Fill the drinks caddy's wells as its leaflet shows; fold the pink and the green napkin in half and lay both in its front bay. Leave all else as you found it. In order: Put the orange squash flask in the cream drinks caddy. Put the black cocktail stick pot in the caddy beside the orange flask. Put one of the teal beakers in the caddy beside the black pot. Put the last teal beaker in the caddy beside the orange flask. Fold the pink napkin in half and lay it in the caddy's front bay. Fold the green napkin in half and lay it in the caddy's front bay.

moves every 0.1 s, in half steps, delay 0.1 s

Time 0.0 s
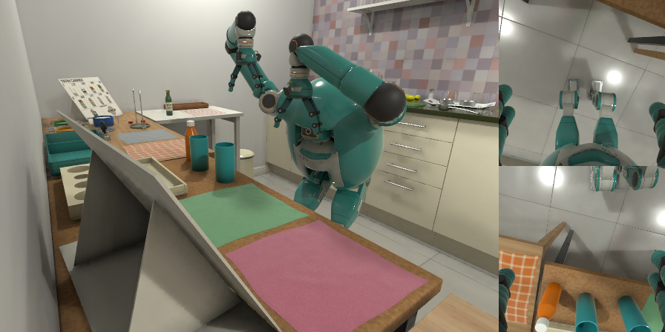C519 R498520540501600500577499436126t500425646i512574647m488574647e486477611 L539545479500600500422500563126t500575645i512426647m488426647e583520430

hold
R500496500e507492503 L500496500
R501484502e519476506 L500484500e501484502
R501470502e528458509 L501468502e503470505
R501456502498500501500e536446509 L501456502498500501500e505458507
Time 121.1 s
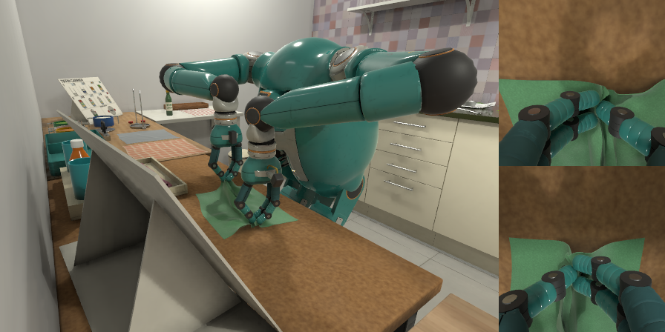C519 R488572443501600501585498552000t500487646i512499646m488498645e440509501 L509581399502600501406502466000t500522643i512508643m488508642e571505362

L498464501500500503500
L500460503
L501468502
L500484500500502500500
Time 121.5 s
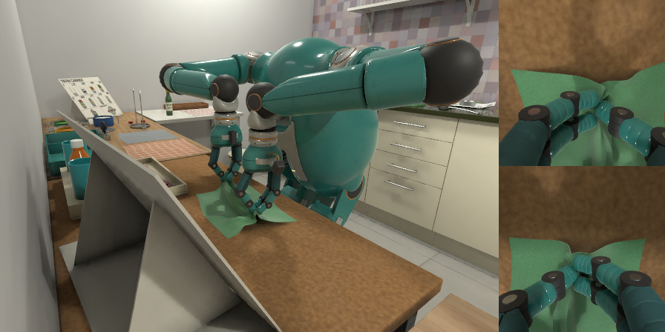C519 R488572443501600501585498552000t500487646i512499646m488498645e440509501 L509574399500600500406500466000t500521643i512508643m488508642e572502362

hold
L500500500500500500500
hold
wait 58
R497476500500502500500 L496476501500498500500
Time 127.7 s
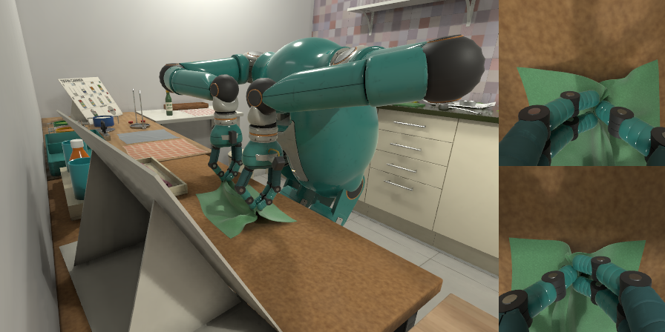C519 R488572443501600501585498552000t500487646i512499646m488498645e440509501 L509573399500600500406500466000t500521643i512508643m488508642e572501362

R493448500500506500500 L491448504
R490420502498508501500 L487420506498496501500
R485404506498508501500 L485402506500496500500
R474398508500506500500 L474398508500496500500
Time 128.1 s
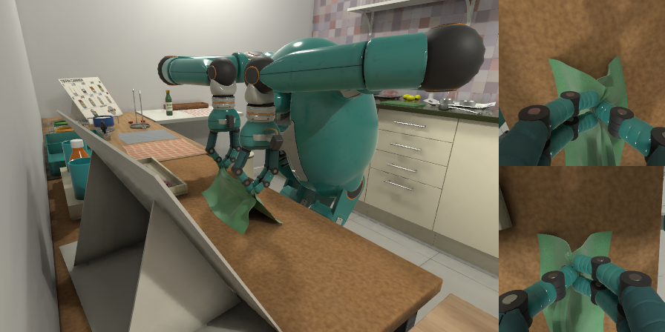C519 R486559443501600500588499548000t500487646i512499646m488498645e439503502 L507560400500600500407500464000t500521643i512508643m488508642e571497363

R459406511501506502500 L459406514500496500500e451474503
R433430520500504503500 L437430525498494501500
R407458528498502504500 L418456533498490504500
R394482533497500507500 L404482537498488504500
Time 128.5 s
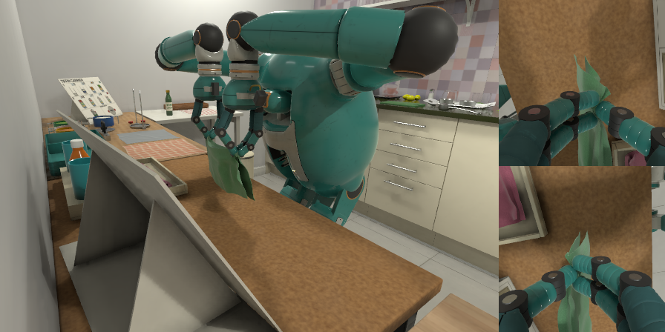C519 R475542446499600499589501545000t500487646i512499646m488498645e436492508 L496542404498600499408498460000t500521643i512508643m488508642e561492363

R392494534497500507500 L401494537498490504500
R392500534499498506500 L403500539498492504500
R392502534498494504500 L401500540496492505500
R391500532496492505500 L400500538497492507500
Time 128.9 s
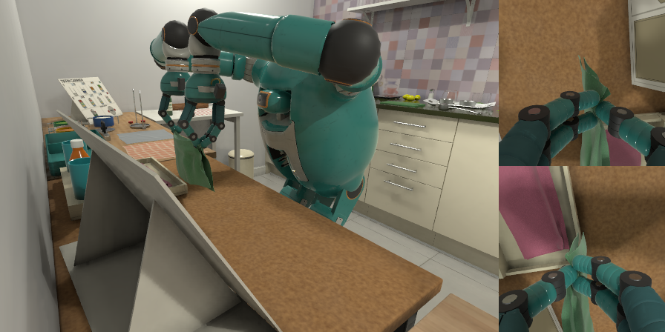C519 R451540453496600498589505546000t500487646i512499646m488498645e430492524 L474541412496600497412495453000t500521643i512508643m488508642e538495368

R389500533497494507500 L400502538497494507500
R392500534497494507500 L401502537497494507500
R392502534499494506500 L401500537496494505500
R392500534499494506500 L401500540497494507500
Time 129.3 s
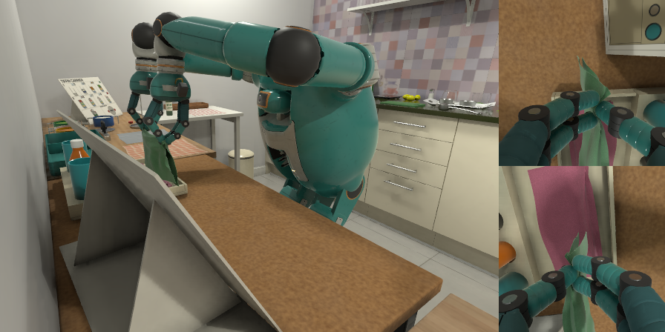C519 R424540461492600495585509551000t500487646i512499646m488498645e427493538 L450541421493600495415491448000t500521643i512508643m488508642e514496383

R392500534497492507500 L401502540497494507500
R392502531497492507500 L401504537497492507500
R396508529497492507500 L406508533497492507500
R414526521496496508500 L421528523496494508500
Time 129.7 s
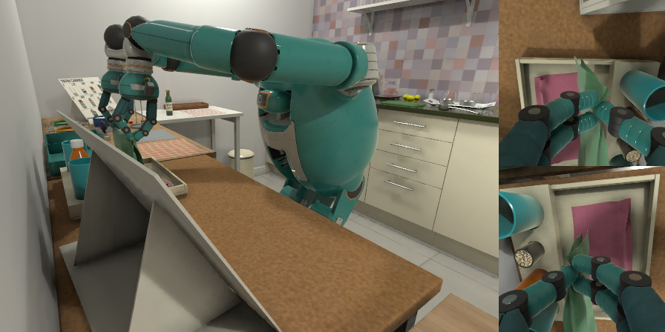C519 R400541467489599493582513556000t500487646i512499646m488498645e427494544 L428541429490599492418487444000t500521643i512508643m488508642e499495399

R438546509496498508500 L441548510494498509500
R464558498496498508500 L463558499497500509500
R484560494496500508500 L484562494499500508500
R507552503500500503500 L506554501500500503500
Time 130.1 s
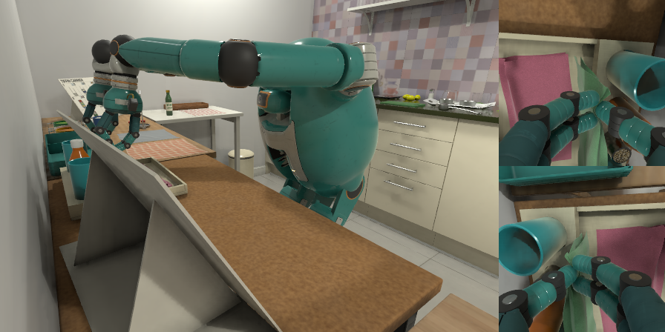C519 R391551468485598489581518556000t500487646i512499646m488498645e426498544 L419551430485598489419482444000t500521643i512508643m488508642e496499405

R523544516502500496500 L522544514502500496500
R532536522503500493500 L529536521504500495500
R535532522504500492500 L535532522505500494500
R534530525506500491500 L536530521506500491500
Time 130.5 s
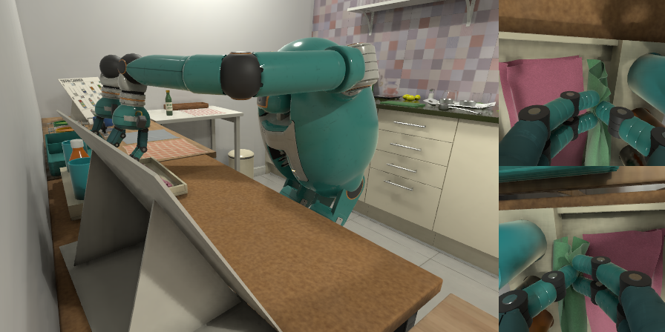C519 R396560471487599491581516557000t500487646i512499646m488498645e426502548 L424561433487599491419484443000t500521643i512508643m488508642e497504404

R534532525506500491500 L536530521506500491500
R534532525506500491500 L536530524504500492500
R533532526505500494500 L536530524504500492500
R533532526505500494500 L535530522506500491500
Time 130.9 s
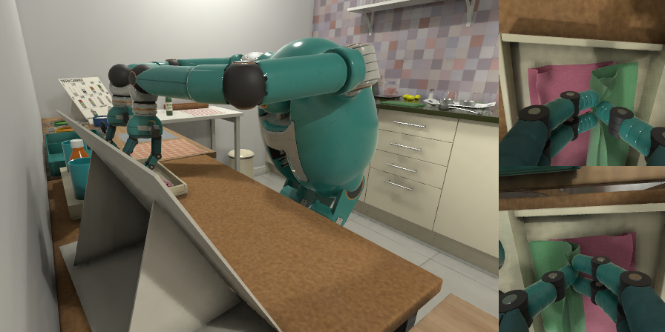C519 R404568477494600496582508557000t500487646i512499646m488498645e427505553 L433568439494600495418492443000t500521643i512508643m488508642e499510401

R534530525506500491500 L536530521506500491500
R533528523506500491500 L534528520507500493500
R528526522504500492500e501502516 L531526517505500494500
R517516515 L520516511
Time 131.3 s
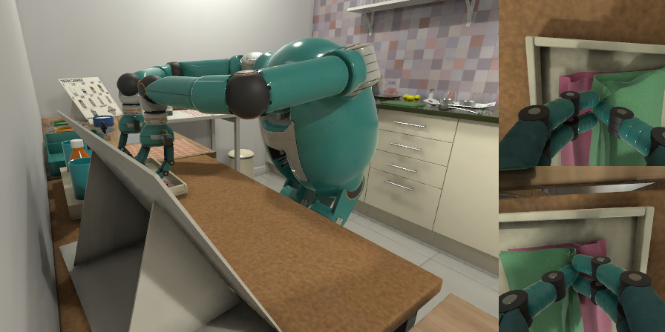C519 R411574482499600499582502557000t500487646i512499646m488498645e427507556 L440574443499600499418498443000t500521643i512508643m488508642e500513400

L508506504500500497500
hold
hold
R500502500t500520490 Li500506496
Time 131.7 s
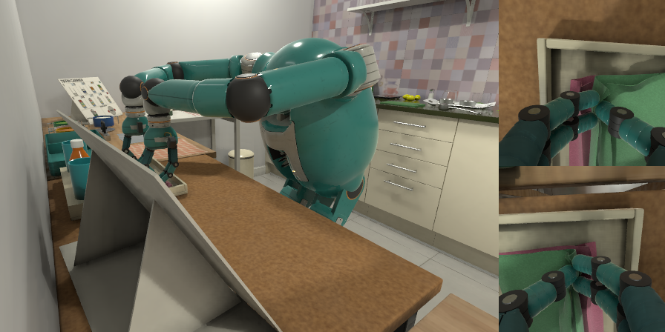C519 R412575483500600500582500557000t500487646i512499646m488498645e427507557 L442575444500600500418500443000t500521643i512508643m488508642e501515399

Rt500515493i500494496m500496496 L500500500t500491498i500499499m500498500
R501500502t500503497i500508499m500509500 L501500502t500495500i500485502m500484503
R504500502t500495500i500517501m500518501 Lt500498502i500478503m500481503
R508498504t500493500i500518501m500520502 L505498504i500476503m500476503
R510492508t500492501i500515501 L508492504t500502502i500484502m500484502
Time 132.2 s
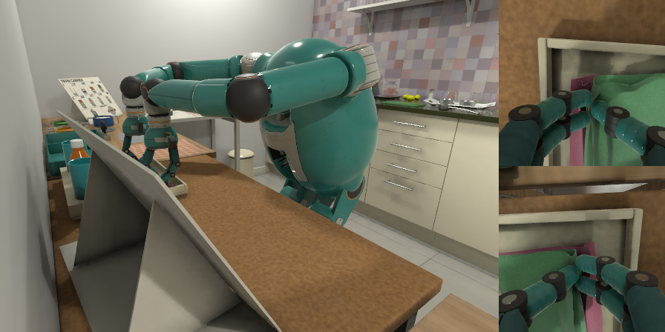C519 R413575484500600500582500557000t500488644i512505645m488504645e427507557 L442575444500600500418500443002t500517643i512497644m488498644e501515399

R506478505i500507500m500507500 L504478502
R499462498i500502500m500502500 L497462500i500498501
R495444493 L492444496
R493434493 L493432493
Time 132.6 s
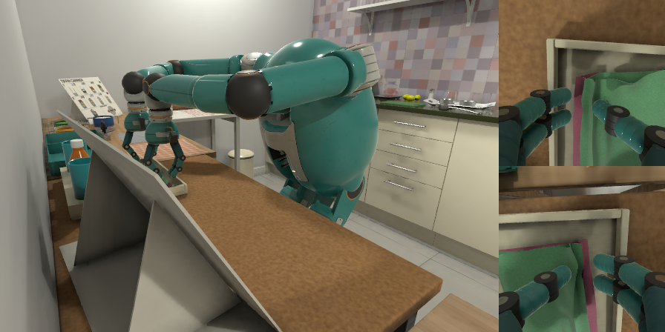C519 R414569484500600500582500557021t500481645i512519646m488518646e427503558 L442569444500600500418500443020t500519645i512482647m488482646e500511399

R492440496 L494438495
R493454497 L495454496
R496476498 L496476498
hold
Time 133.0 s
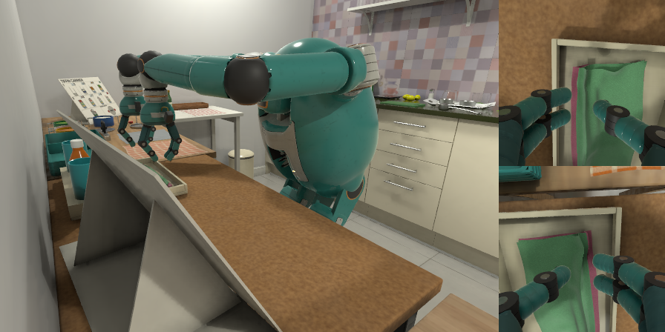C519 R412558483500600500582500557021t500481645i512518646m488519647e427500558 L441558443500600500418500443020t500519645i512482647m488482646e500506399

L500500500
hold
R500496500t500495500i500505500m500504500 L502498499t500504500i500495500m500496500
R500482500t500487500i500513500m500513500 L508482490t500513500i500487500m500487500
